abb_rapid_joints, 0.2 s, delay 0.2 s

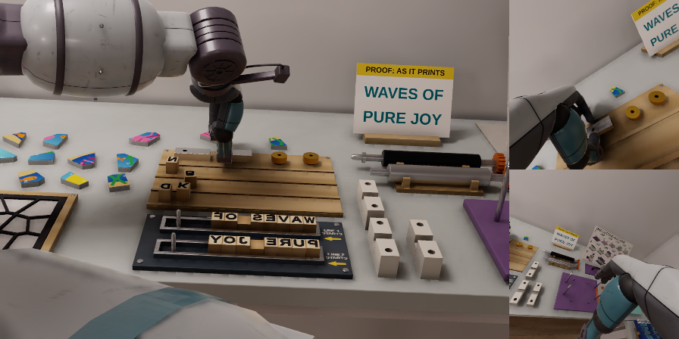R joints 128 63 -62 101 -105 89 -146, 774 -385 312, 0 0 -100, 100 0 0, 119, tips 21 -14 152, 30 130 154, 6 130 155. L joints 125 29 -94 76 54 -75 79, 975 141 13, 0 0 -100, -91 -42 0, 12, tips 24 -35 133, 26 -81 135, 8 -54 93. Torso joints 281. Camera 26 -273 502, 84 32 -45, 37 -93 5
T_ROB_R: MoveAbsJ [128.4,63.2,-61.9,100.9,-105.3,89.3,-146.0], vmax, fine, tool0;
T_ROB_R: g_MoveTo 119.0;
T_ROB_R: Set_thumb [21.3,-13.6,151.9];
T_ROB_R: Set_index [30.0,129.6,153.6];
T_ROB_R: Set_middle [5.7,130.3,154.5];
T_ROB_L: MoveAbsJ [124.6,28.7,-94.2,75.9,53.5,-75.1,78.5], vmax, fine, tool0;
T_ROB_L: g_MoveTo 12.2;
T_ROB_L: Set_thumb [24.3,-35.0,133.3];
T_ROB_L: Set_index [26.1,-80.8,135.1];
T_ROB_L: Set_middle [8.4,-54.4,93.3];
Set_torso [281.0];

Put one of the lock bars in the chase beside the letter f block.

T_ROB_L: MoveAbsJ [124.6,28.7,-95.3,75.9,53.4,-74.0,79.5], vmax, fine, tool0;
T_ROB_L: g_MoveTo 11.8;
T_ROB_L: Set_thumb [24.1,-34.7,133.2];
T_ROB_L: Set_index [26.1,-80.9,135.1];
T_ROB_L: Set_middle [8.4,-55.1,92.8];
